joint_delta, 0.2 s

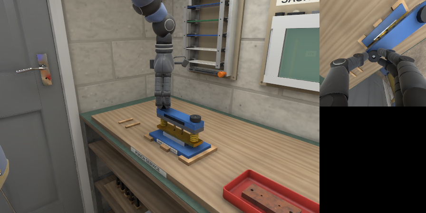R joints 137 0 -127 100 -46 40 -55, 697 148 924, 0 1 -100, -42 -91 0, 24, tips 0 -23 176, 15 22 178, -15 25 178. Torso joints 464. Camera 450 -556 1170, 29 90 -34, 95 -32 -2

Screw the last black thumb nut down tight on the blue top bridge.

R474514537493442487740485t500511496i500494498m500491498
